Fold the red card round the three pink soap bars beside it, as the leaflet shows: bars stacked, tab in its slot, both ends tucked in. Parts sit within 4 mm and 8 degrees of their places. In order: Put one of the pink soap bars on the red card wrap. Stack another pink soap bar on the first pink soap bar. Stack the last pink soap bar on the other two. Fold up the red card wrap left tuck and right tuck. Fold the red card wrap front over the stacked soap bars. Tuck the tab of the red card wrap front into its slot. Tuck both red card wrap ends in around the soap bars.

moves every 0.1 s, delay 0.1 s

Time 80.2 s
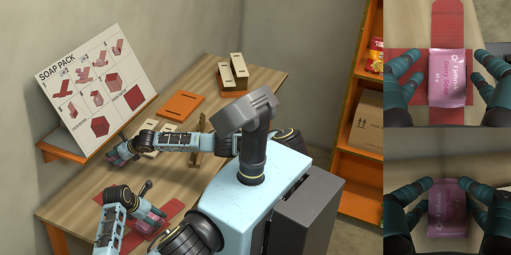C537 R421796600436564542555500584031t519475630i519521629m481533631r481467631e528745553 L463791517539581543574500433068t519542631i519458631m481457631r481542631e442760418

R515483472500486500500e534505523 L495477492
R524479453501478500500e549505529 L492467489
R531481439500471500500e553502528 L490466486t500502500i500497500m500498500r500502500
R535484430500467500500e551498524 L482480478
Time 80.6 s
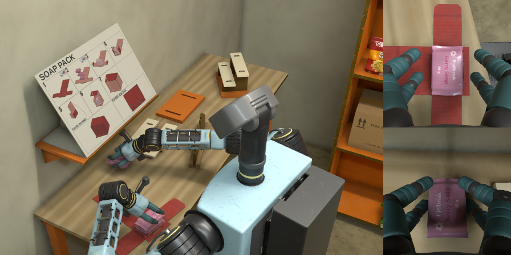C537 R425792592431564533543500590030t519475630i519521629m481533631r481467631e538747559 L461785515539581543574500433068t519542631i519458631m481457631r481543631e440758417

R535484428499465500500e545493520 L473498469498500501500t500505500i500494500m500495500r500505500
R535485427499464500500e537489516 L464514458497500502500
R534484427499464500500e530487513 L459519452496501503500
R534484427500464500500 L463518456497501503500
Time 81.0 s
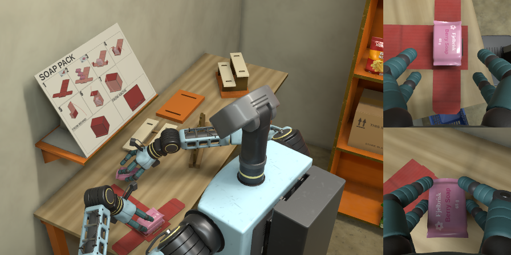C537 R438786563423564499499500600030t519475630i519521629m481533631r481467631e555745566 L451782503538583542574500433078t519547631i519453631m481453631r481547631e437754408

R534483428500465500500 L471513466497500503500
R534484428499465499500 L483508481
R533484429499465499500 L493503492
R533484429499465500500
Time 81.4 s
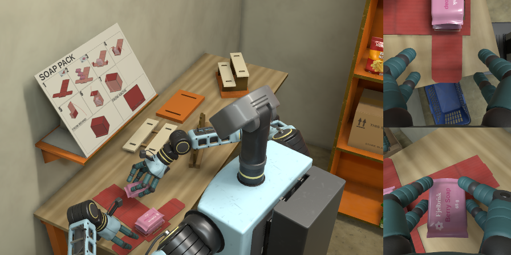C537 R450780537430565469458499591030t519475630i519521629m481533631r481467631e563742569 L441787492536585540574500433079t519547631i519452631m481453631r481547631e438750397

R531486433499467500500 L501500499
R523498449499475500500
R515509468499484500500
R507512485499492500500
